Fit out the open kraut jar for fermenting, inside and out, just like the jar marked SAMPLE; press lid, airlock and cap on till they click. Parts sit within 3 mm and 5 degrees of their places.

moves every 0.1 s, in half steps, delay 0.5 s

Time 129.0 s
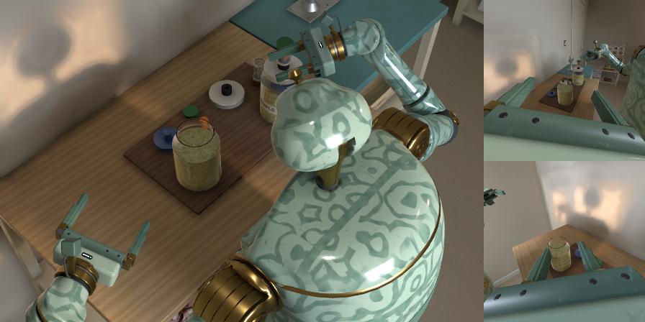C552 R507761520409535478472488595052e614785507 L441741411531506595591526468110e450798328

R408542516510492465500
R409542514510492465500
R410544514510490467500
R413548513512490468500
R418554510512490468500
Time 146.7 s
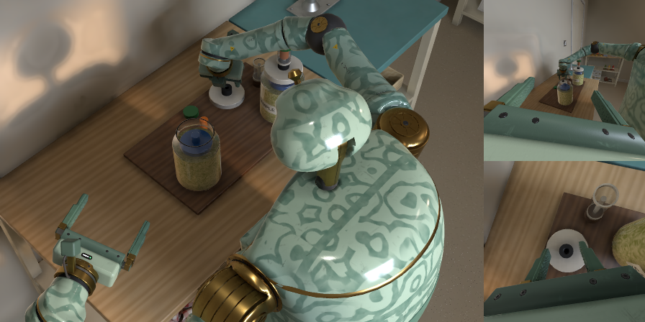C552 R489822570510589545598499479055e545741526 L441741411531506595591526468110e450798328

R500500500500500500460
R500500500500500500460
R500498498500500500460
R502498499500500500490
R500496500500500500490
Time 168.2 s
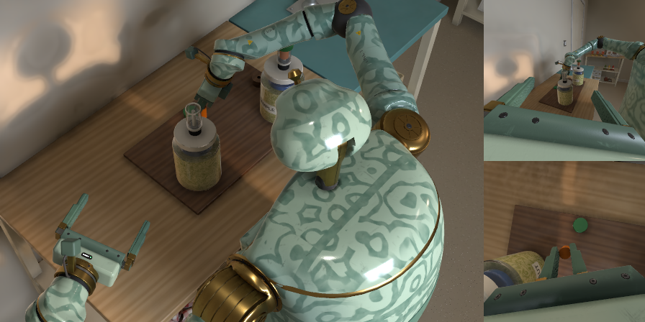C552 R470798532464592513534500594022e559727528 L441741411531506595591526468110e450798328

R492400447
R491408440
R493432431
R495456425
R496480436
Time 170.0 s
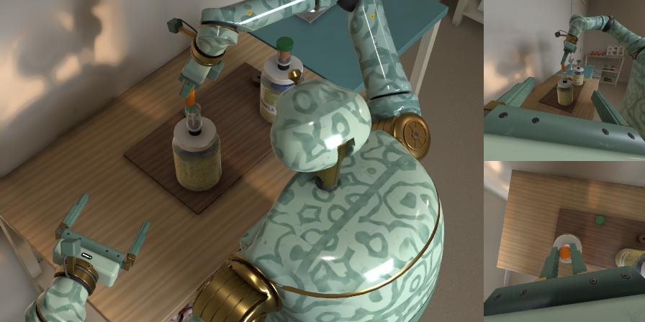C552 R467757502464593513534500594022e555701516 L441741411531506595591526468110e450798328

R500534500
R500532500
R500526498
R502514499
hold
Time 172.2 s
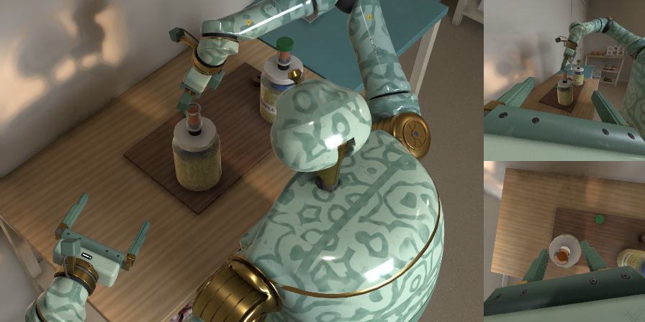C552 R466763507465592516538499592063e554703517 L441741410531506595591526468110e450798328

R498586561500516500500
R499590557500514500500
R500594553501510502500e485550513
R500594551501508502500
R501596548
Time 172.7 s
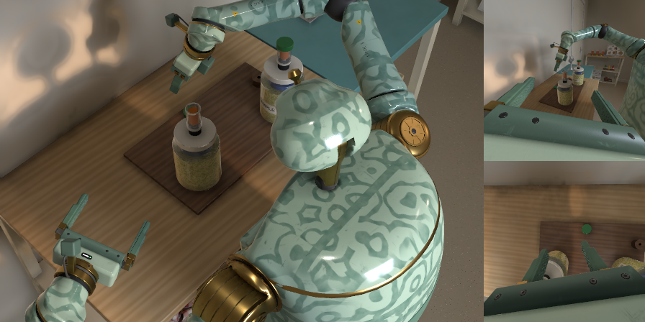C552 R462780530468593519551500586063e551714522 L441741411531506595591526468110e450798328

R502592546
R503586542
R504576536
R502556525
R500536516
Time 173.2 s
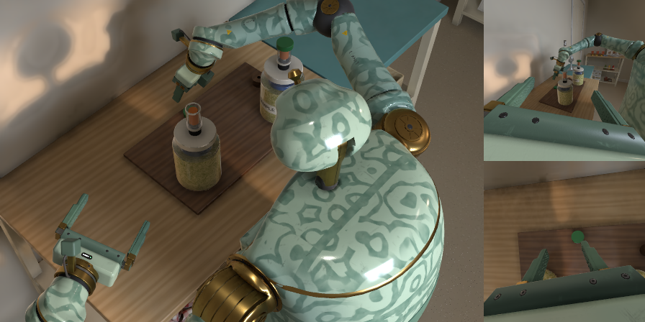C552 R462803543469593522557500582063e547728525 L441741411531506595591526468110e450798328

R500516508
hold
hold
R500500498
hold
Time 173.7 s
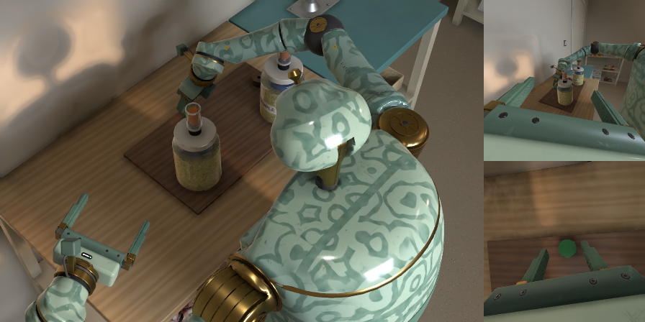C552 R462821552469593522557499582063e544740526 L441741411531506595591526468110e450798328

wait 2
R502518499
R502536499
R500540500
R500530500
R500516500
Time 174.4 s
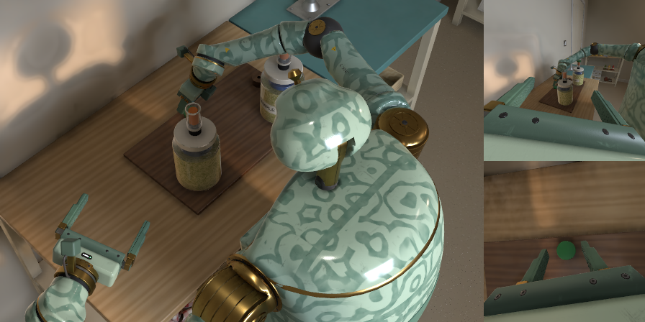C552 R462822552469592522557499582063e544741526 L441741411531506595591526468110e450798328

R502504500
hold
hold
R500500500500502500460
R500500500500502500460
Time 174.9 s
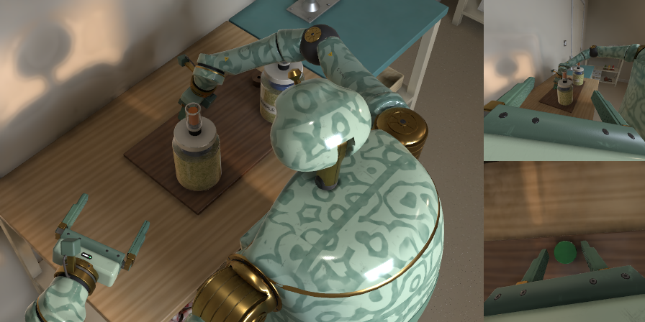C552 R462830552469592522557499582063e542746525 L441741411531506595591525468110e450798328

R502500499500500500460
R502498499500498500490
R500494500500500500490
R499476498500500500490
R500454492500498500500
R501430478500494500500
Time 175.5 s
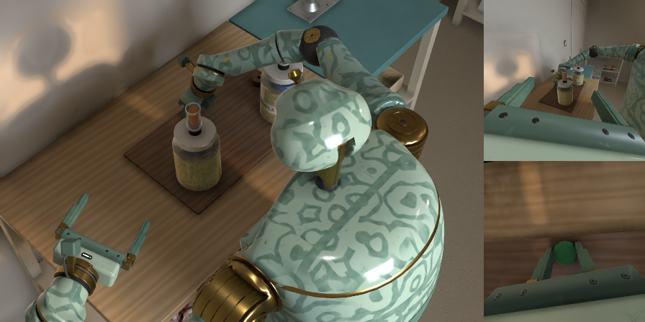C552 R462830552469592522557499582042e542746525 L441741411531506595591526468110e450798328

R498414465500492500500
R496406456500490500500e517432498
R497404452498490500500
R498404448499490498500
R498408448499490498500
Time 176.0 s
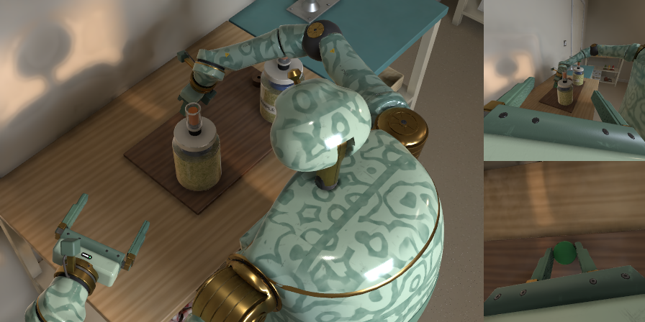C552 R462821550468592522556499583042e545740526 L441741411531506595591526468110e450798328

R498408446500490500500
R499410444500490500500
R499412440499490498500
R500412436499490498500
R502418431500490500500
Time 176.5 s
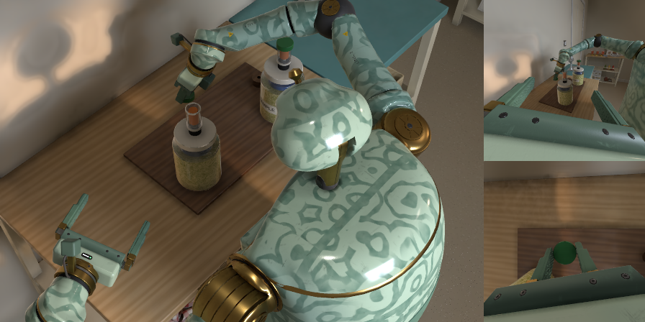C552 R461795537467592519548500588042e549723525 L441741411531506595591525468110e450798328

R505426425500490500500
R510444422500490498500
R511464425499492498500
R510486439498494500500
R508500457e500488492
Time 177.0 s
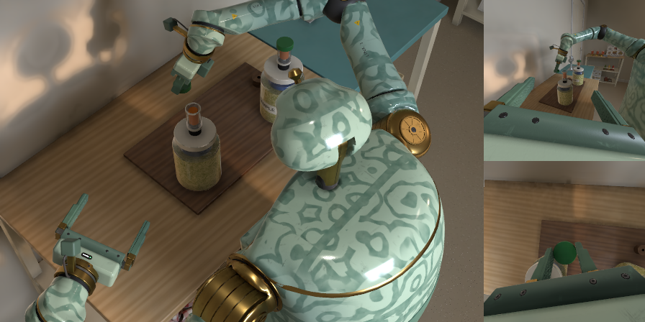C552 R461772521465592516540499592042e552710521 L441741411531506595591526468110e450798328

R505502479500498500500
hold
R500500498
hold
hold
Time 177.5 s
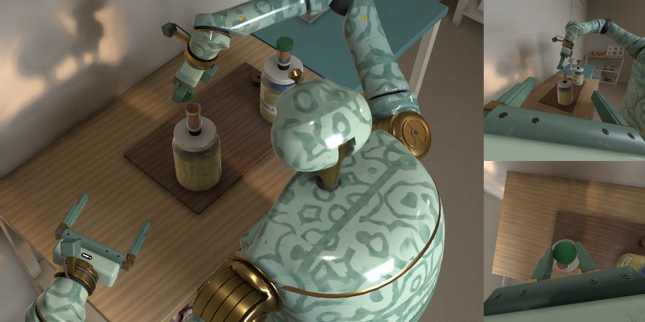C552 R464764504464592514535500594042e552703517 L441741411531506595591525468110e450798328

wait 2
R512502493
R524506485
R524506483
R520508486
R512514493
R505520497
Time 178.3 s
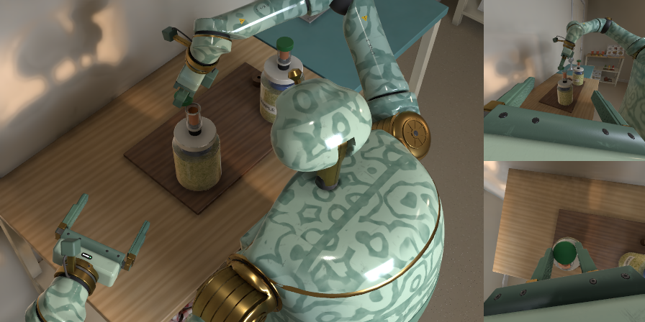C552 R464765503465593513534499594042e552703517 L441741411531506595591526468110e450798328

R502522499
R500522498
R500514498
hold
hold
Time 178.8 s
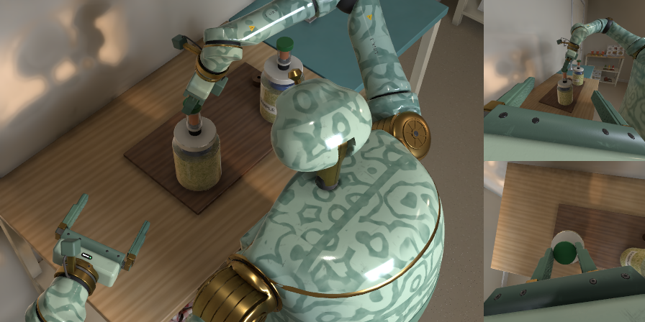C552 R469768500464592513534500594042e555704518 L441741411531506595591526468110e450798328

R502512500
R502516500
hold
hold
R500508500
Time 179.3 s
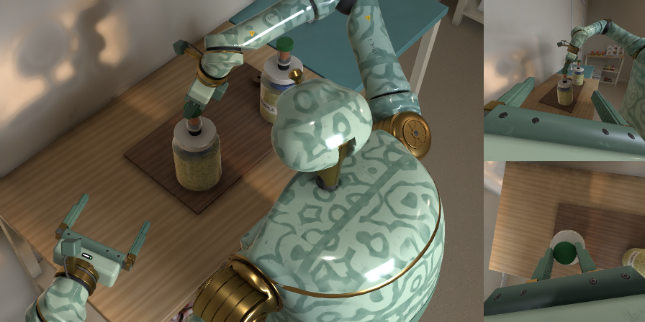C552 R469770499464592514534499594042e554704518 L441741410531506595591526468110e450798328

R502502500
R502498500
R502494500
R502492500
hold
hold
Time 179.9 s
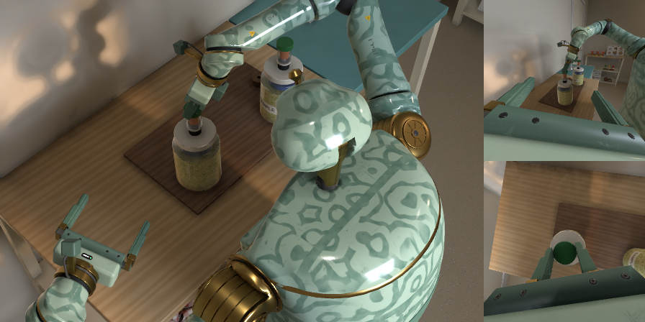C552 R469770499464592513534500594042e554705519 L441741411531506595591525468110e450798328

R502492500502500500524
hold
hold
hold
hold
hold
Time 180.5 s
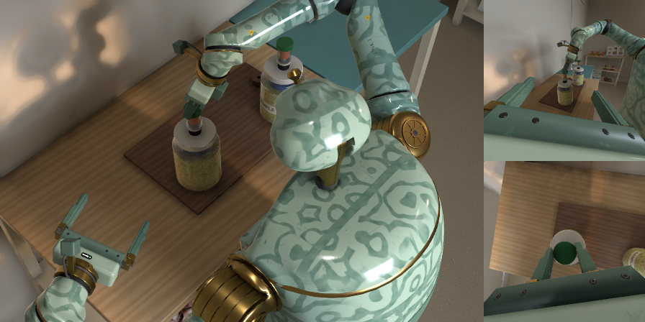C552 R469770500464593513534500594042e554705519 L441741411531506595591526468110e450798328

hold
R508472500
R518444500
R551438504
R583450505
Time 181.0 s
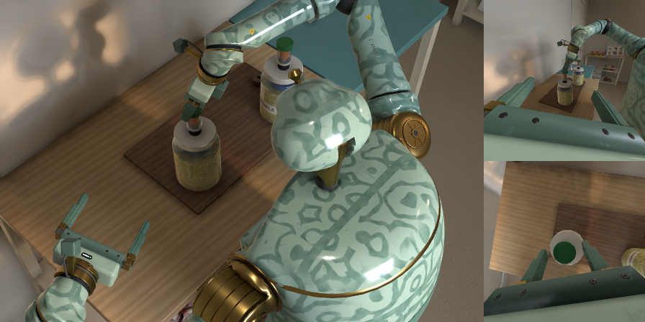C552 R469769500464592514534499594066e555704518 L441741411531506595591525468110e450798328

R597468508e598492504
R595486508
R575496505
R552498504
R528500502
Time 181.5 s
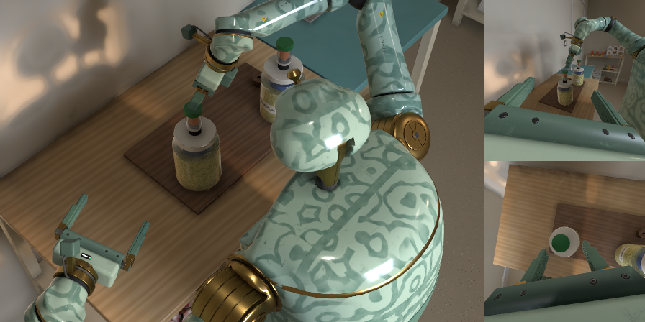C552 R479758500464592514534500594066e567700518 L441741410531506595591526468110e450798328

hold
hold
hold
hold
hold
